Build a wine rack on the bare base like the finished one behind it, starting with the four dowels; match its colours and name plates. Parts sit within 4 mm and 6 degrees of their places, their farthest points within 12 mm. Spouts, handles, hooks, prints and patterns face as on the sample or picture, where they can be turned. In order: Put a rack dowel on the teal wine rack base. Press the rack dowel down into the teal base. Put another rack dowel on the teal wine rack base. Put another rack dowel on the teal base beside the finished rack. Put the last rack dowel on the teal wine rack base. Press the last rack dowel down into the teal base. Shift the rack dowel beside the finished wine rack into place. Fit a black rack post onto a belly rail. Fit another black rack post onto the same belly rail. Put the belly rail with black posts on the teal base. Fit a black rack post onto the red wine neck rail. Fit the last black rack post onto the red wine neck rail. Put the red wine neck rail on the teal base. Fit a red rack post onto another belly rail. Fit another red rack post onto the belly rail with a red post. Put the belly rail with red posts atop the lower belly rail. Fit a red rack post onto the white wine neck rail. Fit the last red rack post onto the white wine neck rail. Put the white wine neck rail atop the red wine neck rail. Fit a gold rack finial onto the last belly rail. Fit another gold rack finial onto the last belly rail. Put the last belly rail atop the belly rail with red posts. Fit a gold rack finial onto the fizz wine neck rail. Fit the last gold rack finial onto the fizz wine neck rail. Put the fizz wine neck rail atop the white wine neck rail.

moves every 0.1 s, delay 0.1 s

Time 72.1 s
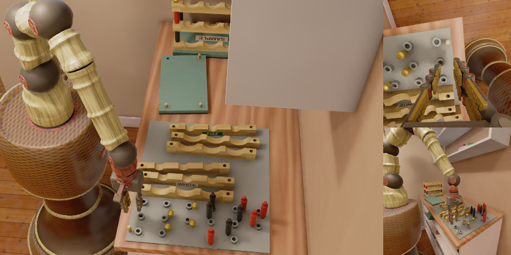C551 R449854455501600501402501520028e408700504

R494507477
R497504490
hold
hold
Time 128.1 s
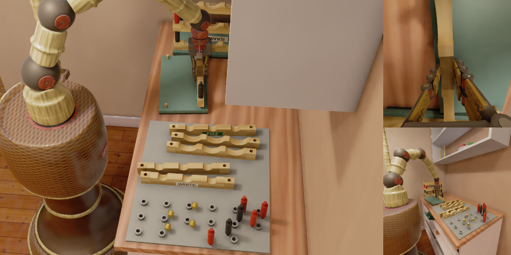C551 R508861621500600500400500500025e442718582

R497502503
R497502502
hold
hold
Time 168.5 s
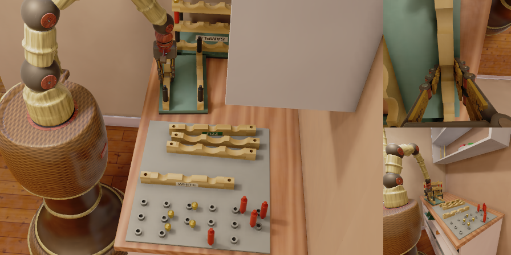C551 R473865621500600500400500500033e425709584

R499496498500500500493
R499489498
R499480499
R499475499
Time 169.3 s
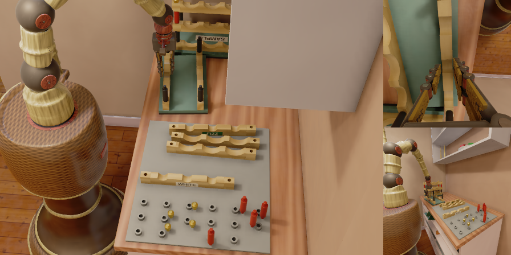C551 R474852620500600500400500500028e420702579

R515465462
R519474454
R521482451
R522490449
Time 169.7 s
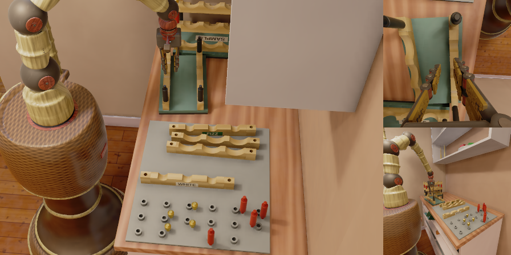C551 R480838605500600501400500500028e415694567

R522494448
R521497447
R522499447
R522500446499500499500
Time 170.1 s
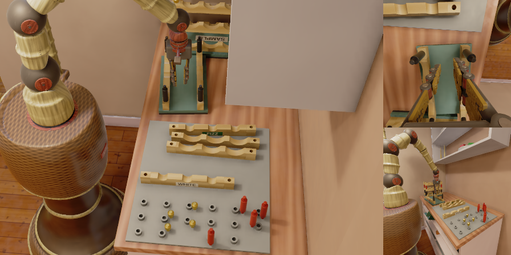C551 R489835584499600501400499500028e417693558

R522500446
R522500447
R522500447
R522501447
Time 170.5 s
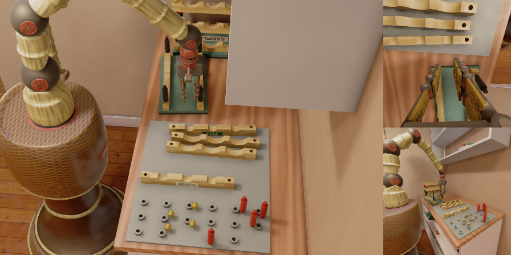C551 R499835562500600501400500500028e422694550

R523500447
R522500447
R522500447
R522500447
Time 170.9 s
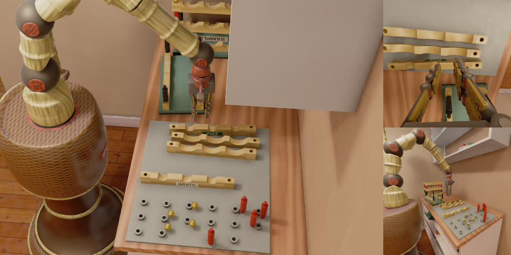C551 R509836540500600501400500500028e429697541

R522500447
R522500447
R522500447
R522500447
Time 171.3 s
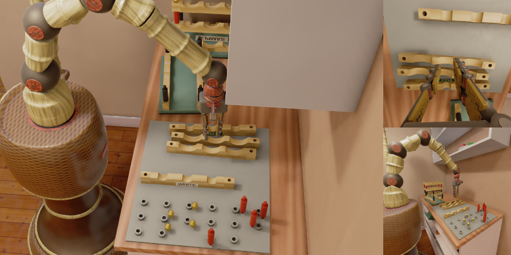C551 R518836518500600501400500500028e436702532

R522500447
R521501447
R522500447
R522501448
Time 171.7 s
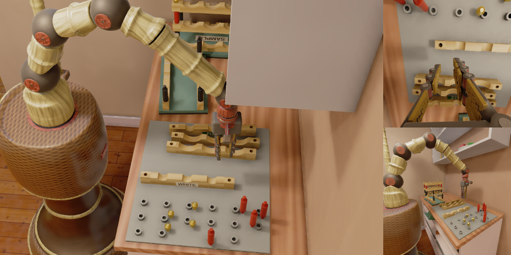C551 R528836495500600501400500500028e443709521

R522502449
R520504451
R518504456
R513506467
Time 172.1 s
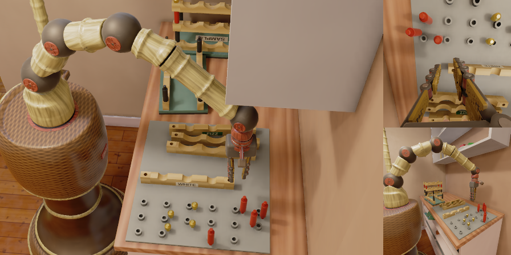C551 R537838474500600501400500500028e451719510

R508506480
R503504492
hold
hold
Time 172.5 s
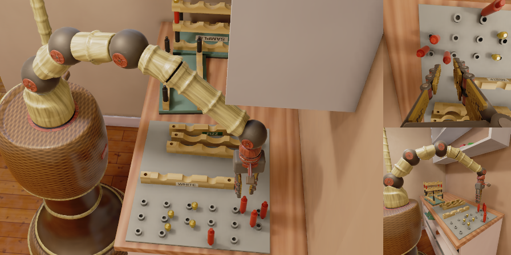C551 R542841463500600501400500500028e455726504

hold
hold
hold
R500499502
hold
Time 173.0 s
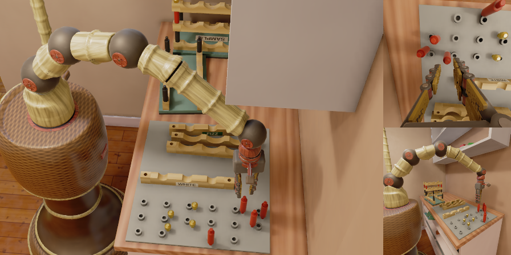C551 R542841463500600500400500500028e455726504

hold
hold
R499506498
R498514496
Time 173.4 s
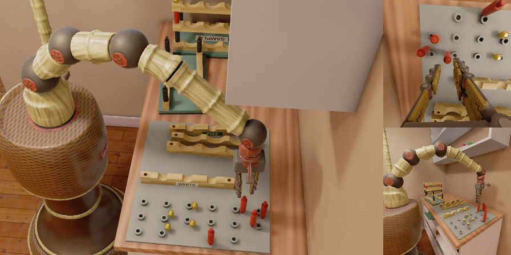C551 R542841464500600500400500500028e455726504

R498519497
R499516499
R499510500
hold
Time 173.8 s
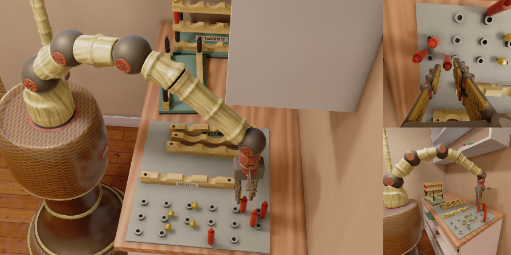C551 R542849462500600501400500500028e457730503

hold
R499497501500500500472
hold
hold
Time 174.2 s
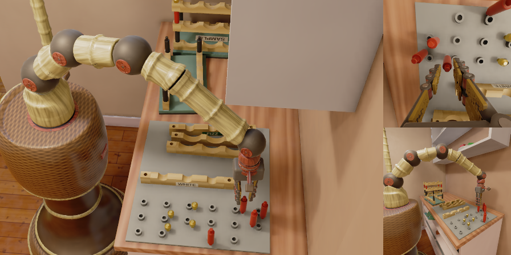C551 R542849462500600501400500500028e457731503

hold
hold
hold
hold
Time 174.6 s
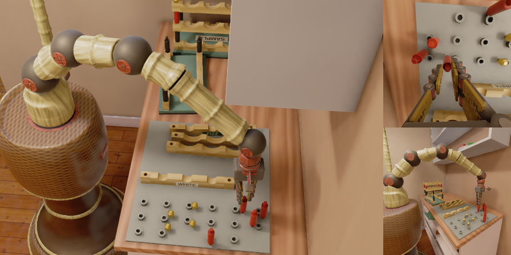C551 R542849462500600501400500500014e457731503

hold
hold
hold
hold
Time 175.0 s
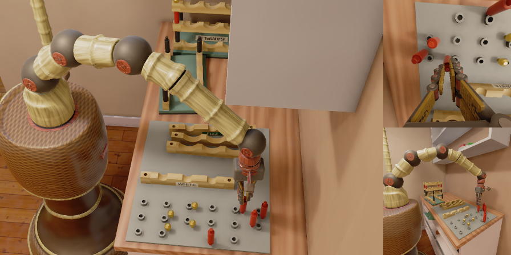C551 R542849462500600501400500500009e457731503

hold
hold
hold
R498497501
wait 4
R499490500
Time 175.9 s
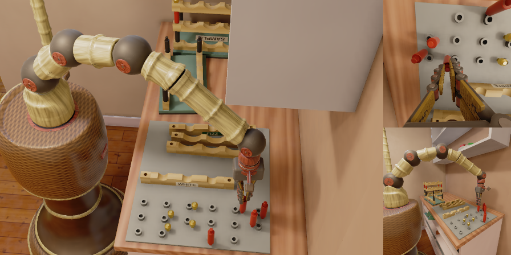C551 R542849462500600501400500500009e457730503

R498481501
R495475505
R490476513
R483476525
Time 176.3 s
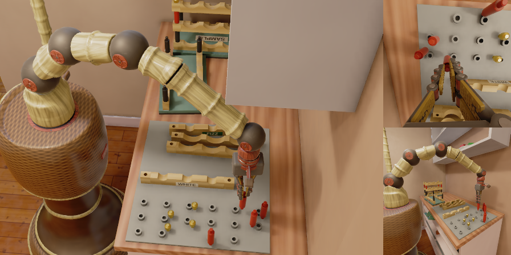C551 R541842463500600501400500500009e455727504

R474478537
R468482544
R466487546
R467491547
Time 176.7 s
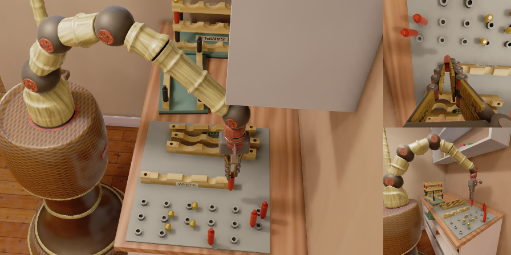C551 R530834479501600500400501500009e446713512

R467493546
R467493546
R466494547
R466494547
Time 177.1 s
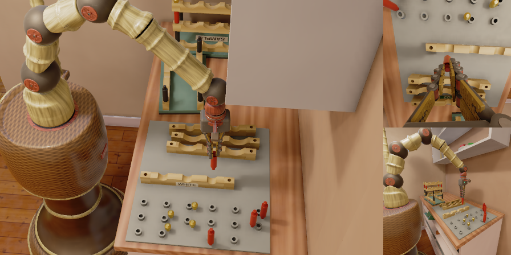C551 R516832499501600500400501500009e434702523

R465494547
R466494546
R466496546
R466498546
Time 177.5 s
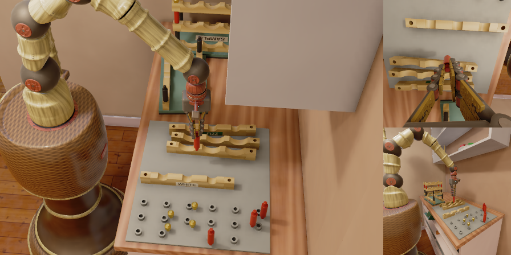C551 R502830519501600499400501500009e423694533

R466500546
R468504543
R472508539
R480513527
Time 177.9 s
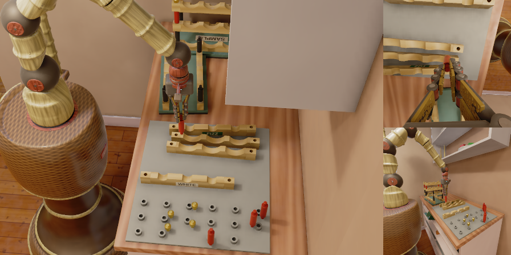C551 R488831538500600499400500500009e412690541

R489513514
R496509504
hold
hold
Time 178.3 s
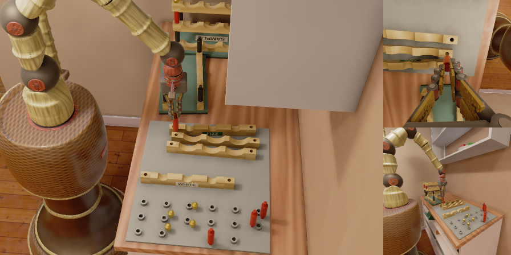C551 R484836544500600500400500500009e412690543

hold
hold
hold
hold
R499499498
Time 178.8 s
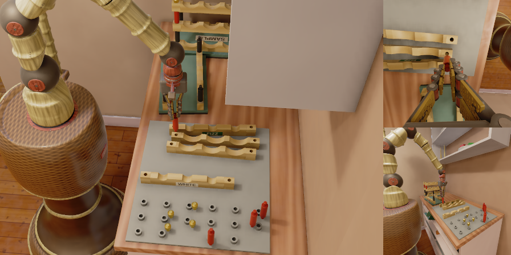C551 R484836544500600500400500500009e412690543

hold
hold
hold
R499502497500499499500
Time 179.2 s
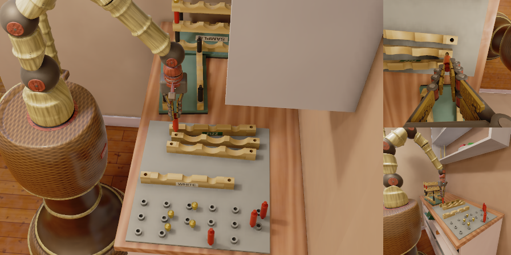C551 R484836543500600500400500500009e412690543

R499506494
R499506494
R499503497
R499502499
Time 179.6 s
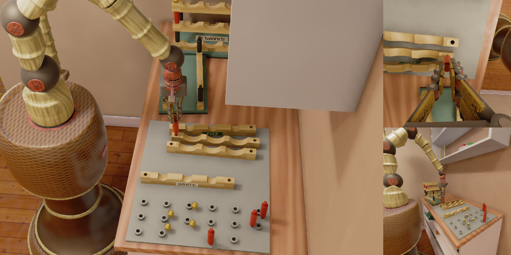C551 R484839542500600500400501499009e413691543

R498503500
R498504500
R497506499
R497508499
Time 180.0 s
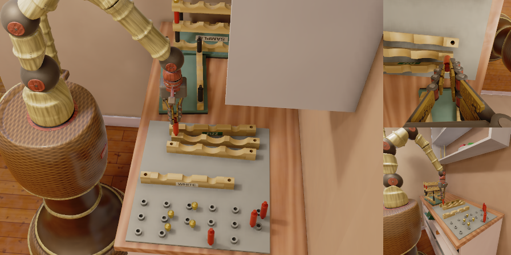C551 R484840542501600500400501499009e414692543

R497510499
R497511500
R497512500
R496512499
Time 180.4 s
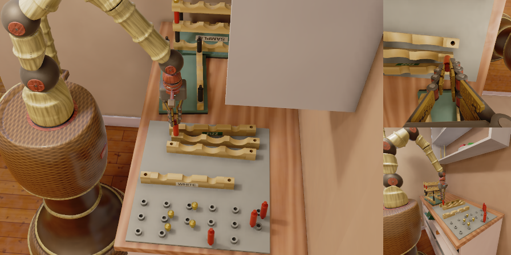C551 R484843542501600500400501499009e416693543

R495513499501501502500
hold
R494512500
hold
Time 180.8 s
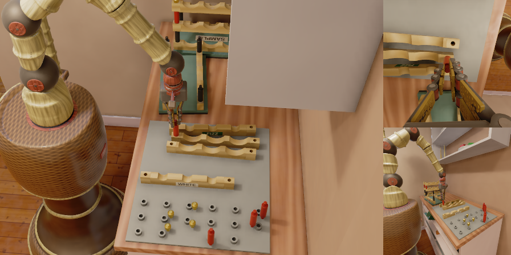C551 R484844542501600500400501500009e417694542

hold
R496505500500500500500
R498500499500500500512
R499499499
R499498499
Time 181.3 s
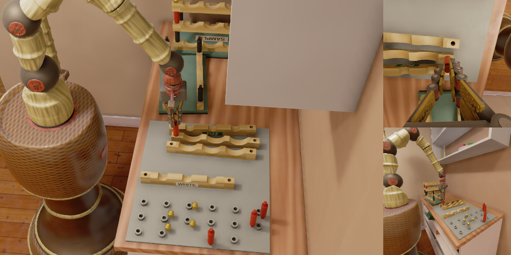C551 R484844542501600500400501500009e417694543

hold
hold
hold
R498498500500500500507
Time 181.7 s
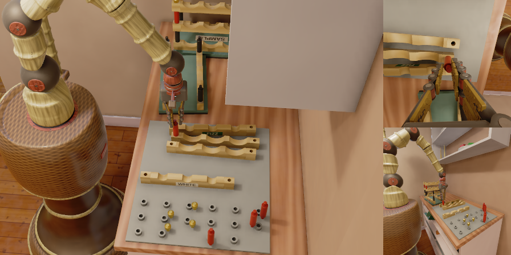C551 R484844542501600500400501500021e417693542

R499492499
R500484498
R503476495
R507472489
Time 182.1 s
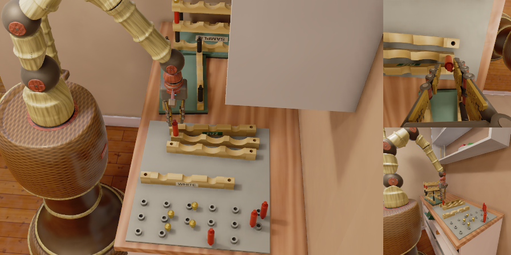C551 R485841542501600500400501500028e415692542

R519473477
R529479466
R535488460
R536496458
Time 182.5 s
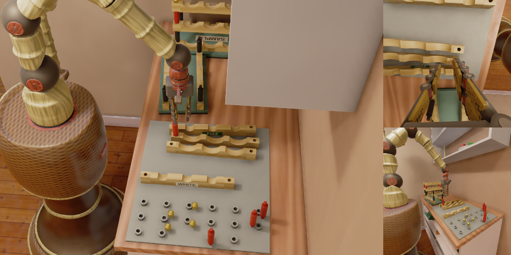C551 R492831533501600501400501500028e414690539

R536500458
R535502458
R535504459
R535506458
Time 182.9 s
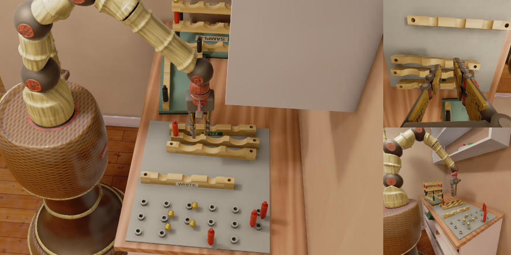C551 R508830515500600501400500500028e426696532

R535507458
R536507458
R536507459
R536506459
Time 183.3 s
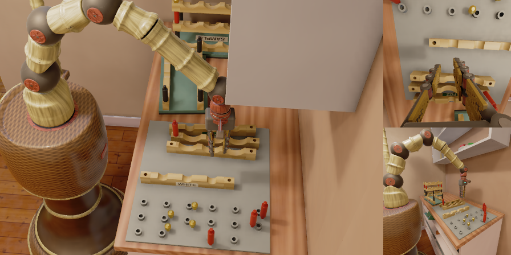C551 R523834498500600501400500500028e439705523

R536506459
R536506458
R536506459
R535506459
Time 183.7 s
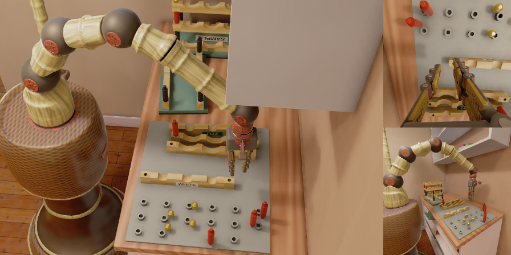C551 R539837480500600501400500500028e451718513

R534506461499500500500
R531506465
R524505474
R515502483
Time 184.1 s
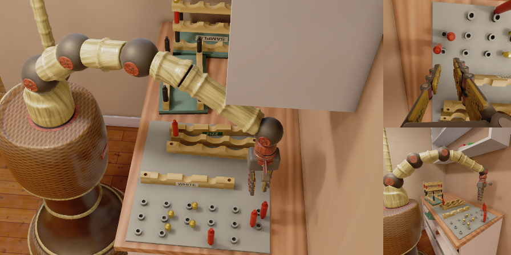C551 R554840463499600501400499500028e463736503

R506499493
hold
hold
hold
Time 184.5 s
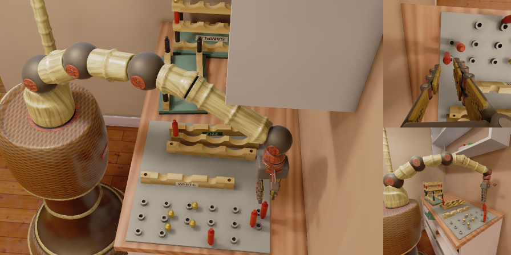C551 R558841458499600501400499500028e465743500

hold
hold
hold
R499498502
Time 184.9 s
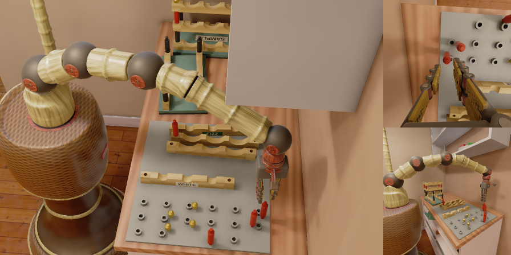C551 R558841458500600501400500500028e465743500

hold
R499498502
hold
hold
R499506498
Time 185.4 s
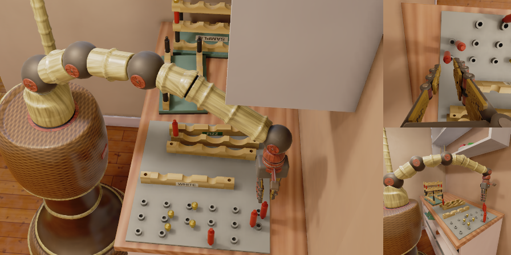C551 R558841459500600500400500500028e465743501

R499515496
R498520496
R499517499
R498508501
